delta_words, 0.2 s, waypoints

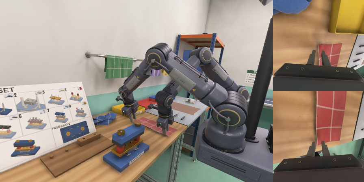R 200 369 741, 23 91 34, 50 -41 77, 20. L 12 372 875, 26 91 32, 57 -41 71, 20. Base. Camera 406, 2 20 98, 100 -9 0

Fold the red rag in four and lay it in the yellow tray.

R up 23 tipnear 4 ccw 6 tipleft 2 open 4 L left 2 up 20 near 12 tipnear 3 cw 7 tipleft 3 open 4 B500500500
